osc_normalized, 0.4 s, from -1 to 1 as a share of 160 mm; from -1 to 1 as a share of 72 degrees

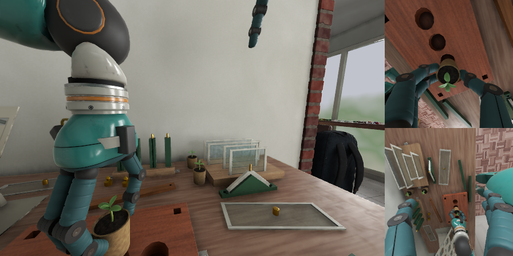R 357 -255 401, 0 -1 -100, -97 25 0, 126, tips 0 -75 146, 12 74 147, -12 74 147. L 379 8 97, 0 0 -100, 77 -64 0, 36, tips 0 27 146, 12 -26 147, -12 -26 147. Base. Head -22 8. Camera 194 -35 247, 92 -37 -14, -37 -93 0

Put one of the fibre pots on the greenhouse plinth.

[0.000, 0.000, 0.000, 0.000, 0.000, 0.000, -1.00, 0.000, 0.000, 0.000, 0.000, 0.000, 0.000, 0.000, 0.000, 0.000, -0.002, 0.016, -0.082, -0.007, 0.003, 0.000, 0.67, 0.000, 0.000, 0.000, 0.000, 0.000, 0.000, 0.000, 0.000, 0.000, 0.000, 0.000, 0.000, 0.000, 0.000]
